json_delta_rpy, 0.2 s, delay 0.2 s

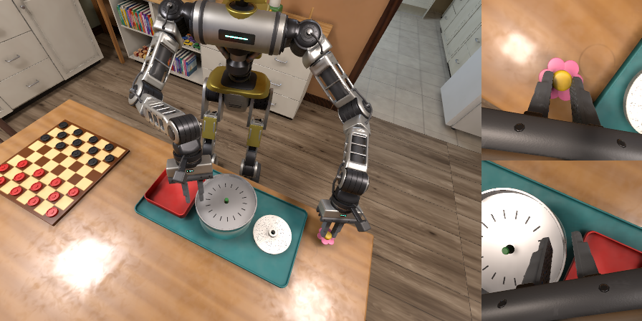R 575 -27 152, 35 13 -93, 35 -94 0, 26. L 569 395 53, 35 4 -93, 13 -99 0, 23. Base. Camera 834 99 724, -58 -3 -81, -16 98 8

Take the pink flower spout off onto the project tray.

{"left": {"position": {"x": 0.0, "y": 0.3, "z": -0.4}, "grip": 0.46}}
